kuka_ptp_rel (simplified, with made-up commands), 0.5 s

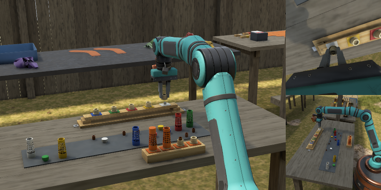R joints 1 24 73 0 83 -1, 900 -8 87, -1 0 -100, 0 100 0, 21. Camera -786 497 634, 93 -22 -30, -24 -97 -3

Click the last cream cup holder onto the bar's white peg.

PTP_REL {A1 -0.07, A2 0.03, A3 0.28, A4 0.00, A5 -0.31, A6 0.07}
GRIP(0.0)
